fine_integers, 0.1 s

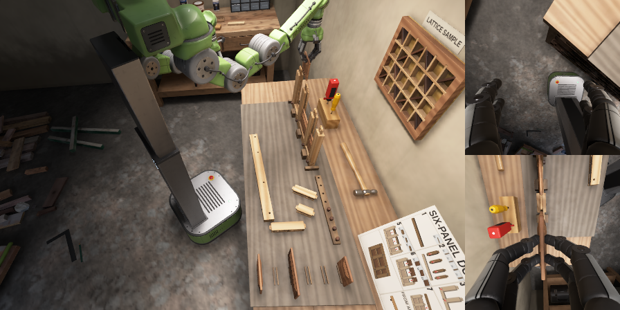R 669 -170 375, 0 1 -100, -81 59 1, 3, tips 19 -9 146, 18 9 146, -18 9 146, -18 -9 147. L 426 315 230, 0 0 -100, 0 -100 0, 126, tips 18 74 147, 18 -74 147, -18 -74 147, -18 74 147. Base. Camera -202 -848 989, 31 54 -78, 81 -58 -8
66925,-17033,37514,-14304,27966,96,258,1858,-947,14597,1842,911,14649,-1842,906,14635,-1842,-943,14672,42600,31507,22998,-31407,10,13,12610,1842,7400,14657,1842,-7408,14653,-1842,-7408,14653,-1842,7408,14654,0,0,0

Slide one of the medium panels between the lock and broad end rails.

66742,-17134,36726,-14306,27972,90,0,1858,-34,14212,1842,-493,14044,-1842,-659,13863,-1842,524,14013,42623,31525,22978,-31407,9,14,12610,1842,7401,14657,1842,-7409,14653,-1842,-7409,14653,-1842,7409,14653,-1,-3,1
